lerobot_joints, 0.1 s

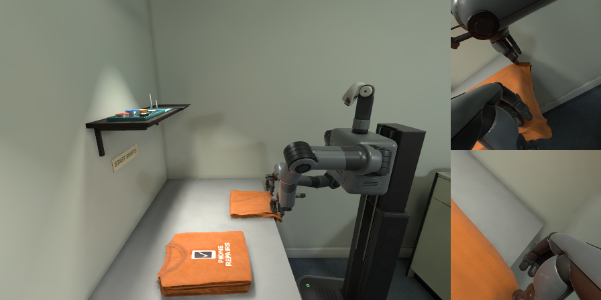R joints -13 13 -20 120 -30 -102 86, 402 -307 36, 1 1 -100, 28 -96 0, 30, tips 17 24 123, 26 70 125, 6 70 124, -15 70 121. L joints 96 37 -132 115 -15 -16 110, 369 -54 35, -1 0 -100, -29 96 0, 30, tips 17 -23 123, 26 -70 125, 6 -70 124, -15 -70 121. Torso joints 686. Base. Camera 534 997 722, 12 -95 -29, -99 -12 -2
{"right_j1.pos": -13.4, "right_j2.pos": 12.8, "right_j3.pos": -19.7, "right_j4.pos": 119.8, "right_j5.pos": -29.6, "right_j6.pos": -102.0, "right_j7.pos": 85.5, "right_grip.pos": 31, "right_thumb_x.pos": 17.0, "right_thumb_y.pos": 23.6, "right_thumb_z.pos": 123.3, "right_index_x.pos": 25.6, "right_index_y.pos": 69.9, "right_index_z.pos": 124.5, "right_middle_x.pos": 5.6, "right_middle_y.pos": 70.4, "right_middle_z.pos": 124.2, "right_ring_x.pos": -14.6, "right_ring_y.pos": 69.8, "right_ring_z.pos": 121.1, "left_j1.pos": 95.7, "left_j2.pos": 37.1, "left_j3.pos": -132.3, "left_j4.pos": 114.9, "left_j5.pos": -15.1, "left_j6.pos": -15.7, "left_j7.pos": 110.1, "left_grip.pos": 31, "left_thumb_x.pos": 16.9, "left_thumb_y.pos": -23.1, "left_thumb_z.pos": 123.1, "left_index_x.pos": 25.6, "left_index_y.pos": -69.6, "left_index_z.pos": 124.8, "left_middle_x.pos": 5.6, "left_middle_y.pos": -70.1, "left_middle_z.pos": 124.2, "left_ring_x.pos": -14.7, "left_ring_y.pos": -70.2, "left_ring_z.pos": 120.6, "t1.pos": 685.6, "forward.pos": 0.0, "left.pos": 0.0, "turn_left.pos": 0.0}

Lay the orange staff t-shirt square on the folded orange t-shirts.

{"right_j1.pos": -13.0, "right_j2.pos": 12.8, "right_j3.pos": -19.5, "right_j4.pos": 120.8, "right_j5.pos": -29.7, "right_j6.pos": -103.1, "right_j7.pos": 84.7, "right_grip.pos": 31, "right_thumb_x.pos": 16.9, "right_thumb_y.pos": 23.7, "right_thumb_z.pos": 123.3, "right_index_x.pos": 25.7, "right_index_y.pos": 69.8, "right_index_z.pos": 124.6, "right_middle_x.pos": 5.6, "right_middle_y.pos": 70.5, "right_middle_z.pos": 124.2, "right_ring_x.pos": -14.2, "right_ring_y.pos": 70.1, "right_ring_z.pos": 121.2, "left_j1.pos": 97.3, "left_j2.pos": 37.7, "left_j3.pos": -132.5, "left_j4.pos": 116.2, "left_j5.pos": -14.4, "left_j6.pos": -15.5, "left_j7.pos": 110.1, "left_grip.pos": 31, "left_thumb_x.pos": 16.9, "left_thumb_y.pos": -23.3, "left_thumb_z.pos": 123.1, "left_index_x.pos": 26.0, "left_index_y.pos": -70.0, "left_index_z.pos": 125.2, "left_middle_x.pos": 5.6, "left_middle_y.pos": -70.2, "left_middle_z.pos": 124.1, "left_ring_x.pos": -14.8, "left_ring_y.pos": -69.6, "left_ring_z.pos": 121.2, "t1.pos": 685.8, "forward.pos": -0.2, "left.pos": 0.0, "turn_left.pos": 0.0}
